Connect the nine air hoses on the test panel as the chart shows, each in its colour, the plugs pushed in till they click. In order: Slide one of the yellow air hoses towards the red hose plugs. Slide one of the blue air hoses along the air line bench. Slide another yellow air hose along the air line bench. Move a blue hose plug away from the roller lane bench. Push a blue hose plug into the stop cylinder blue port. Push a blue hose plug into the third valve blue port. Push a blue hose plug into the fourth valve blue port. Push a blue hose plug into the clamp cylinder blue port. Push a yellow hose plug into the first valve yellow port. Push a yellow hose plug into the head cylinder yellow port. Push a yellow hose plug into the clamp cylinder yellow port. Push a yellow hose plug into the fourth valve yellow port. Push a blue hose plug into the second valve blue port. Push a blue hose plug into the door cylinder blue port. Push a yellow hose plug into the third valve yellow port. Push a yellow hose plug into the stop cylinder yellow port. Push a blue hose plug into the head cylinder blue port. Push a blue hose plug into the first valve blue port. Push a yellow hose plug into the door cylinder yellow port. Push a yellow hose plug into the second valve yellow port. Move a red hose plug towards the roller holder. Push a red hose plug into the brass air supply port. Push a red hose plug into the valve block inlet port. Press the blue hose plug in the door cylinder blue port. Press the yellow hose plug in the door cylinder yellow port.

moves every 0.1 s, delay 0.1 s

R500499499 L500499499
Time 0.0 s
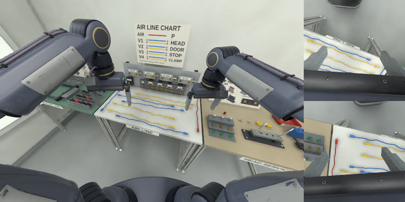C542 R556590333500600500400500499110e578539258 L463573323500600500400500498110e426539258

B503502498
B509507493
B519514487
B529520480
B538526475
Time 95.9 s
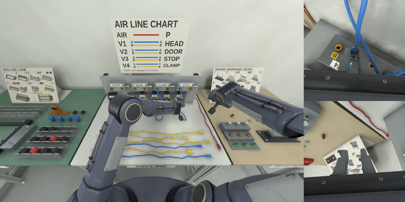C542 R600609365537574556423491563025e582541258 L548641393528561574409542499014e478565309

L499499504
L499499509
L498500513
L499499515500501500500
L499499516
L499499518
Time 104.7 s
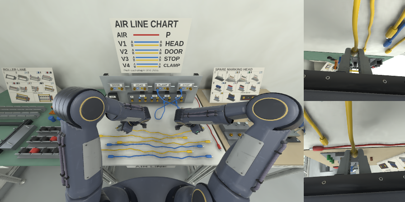C542 R581644342572568515481499598014e582554295 L446643341427568509489501401014e456548295

R491464494500482500500 L516464494502518499500
R491465494500482501500 L516465494501519499500
R491465494501482501500 L518466494501519499500
R491466497501482501500 L520466495502519499500
R492469502501482501500 L524470498502519499500
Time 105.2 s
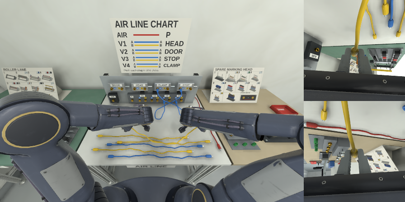C542 R577625340563568538450497587014e582543270 L456625338436569535456504410014e446539278

R493472509501482501500 L528474503501519499500
R494476516501481501500 L534478507501519498500
R495478522501481501500 L539481511502519498500
R497482528501482501500 L543486515502519498500
R498484534501481501500 L547490519502520499500
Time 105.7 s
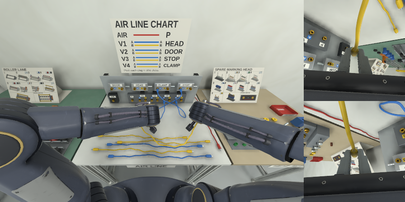C542 R574613347546568557425495566014e579540252 L472613342453569556429508430014e442537270

R499488540501481501500 L550492521502520499500
R498489542501481501500 L552494522501519498500
R499490543501482501500 L553494523501519498500
R499490543502482501500 L553495523502519498500
R498494542502482501500 L553495521502520498500
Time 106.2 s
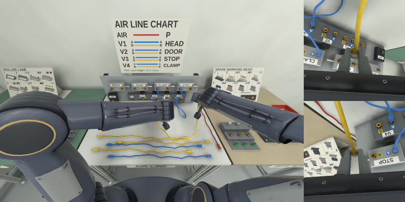C542 R573607367526568568409494541014e581540256 L496610353474569568411511456014e450539276

R497498542501481500500e514509529 L553494522502520498500
R497506539501481500500e518513532 L552494522502519498500e514509520
R497513537501482501500 L552494521502519498500
R496514529501485501500 L542495516501516498500
R496510519501490501500 L529496511501511499500
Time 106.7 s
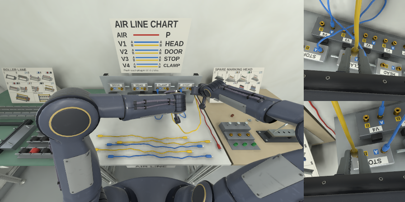C542 R572610390499567574401491507014e588546271 L526608365503567574401514492014e458543285

R497504509501495500500 L514497505501506499500
hold
L499499499
R499499498
hold
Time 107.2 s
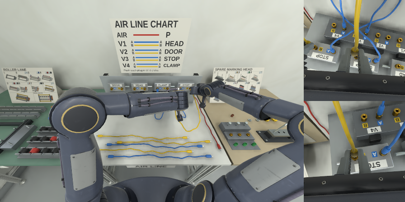C542 R571612393494566575400491500014e591549277 L532607368509566575401515499014e461544288

hold
hold
hold
R499499504
R499500509500499500500
R499500513 L499499499
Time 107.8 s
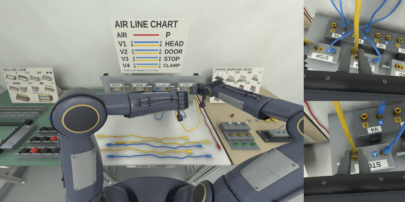C542 R572612395494566574400491500014e591550277 L532607368509566575401515499014e461545288

R499499514
R498498515
R498499518
R498499512
R499499509
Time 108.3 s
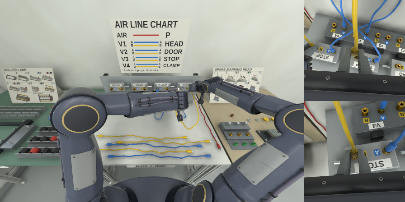C542 R571612401493568573400491499014e592553285 L532607368509566575401515499014e461545289

R499499502
R499499495
R499499494
hold
hold
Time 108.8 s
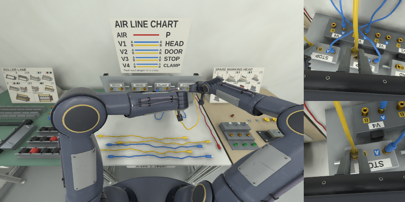C542 R572612399494566575400491499014e592552282 L532607368509566574401515499014e461545288

R498499497500500500500
R498499498
hold
R498498498 L498499499
R498498491 L491499499
